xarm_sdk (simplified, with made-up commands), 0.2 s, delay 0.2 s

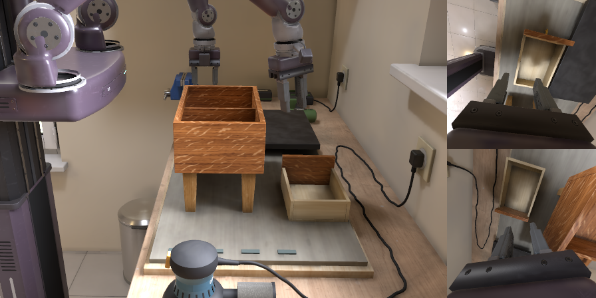R 580 -39 263, 14 -1 -99, -89 -44 -12, 36. L 351 302 209, 1 0 -100, 100 3 1, 52. Base. Camera 413 -1089 589, 0 92 -39, 100 1 1
right.set_servo_cartesian([579.8, -38.9, 263.1, -173.3, -4.0, -63.9])
right.set_gripper_position(329)
left.set_servo_cartesian([351.2, 302.0, 209.4, 179.6, -0.1, 91.5])
left.set_gripper_position(467)
base.move(0.0, 0.0, 0.0)

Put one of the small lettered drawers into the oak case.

right.set_servo_cartesian([604.9, -24.4, 212.9, -174.7, -9.1, -34.2])
base.move(-0.1, 0.1, 0.0)
